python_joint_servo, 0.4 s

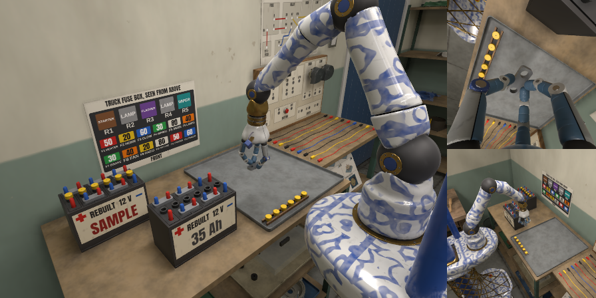R joints 13 27 18 113 -13 39 12, 495 15 189, 5 0 -100, 100 1 5, 15, tips 0 -21 146, 6 11 143, -7 11 143. Torso joints 593. Base. Camera -104 615 666, 71 -55 -45, -63 -77 -4
arm.servo_j([0.225, 0.474, 0.312, 1.964, -0.222, 0.680, 0.215])
arm.gripper.move(0.015)
arm.move_thumb(0.000, -0.021, 0.146)
arm.move_index(0.006, 0.011, 0.143)
arm.move_middle(-0.007, 0.011, 0.143)
torso.move(0.593)
base.move(0.000, 0.000, 0.000)

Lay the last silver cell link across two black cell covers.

arm.servo_j([0.025, 0.511, 0.317, 1.805, -0.237, 0.784, 0.397])
arm.gripper.move(0.001)
arm.move_thumb(0.000, -0.004, 0.139)
arm.move_index(-0.001, 0.000, 0.136)
arm.move_middle(0.000, 0.000, 0.136)
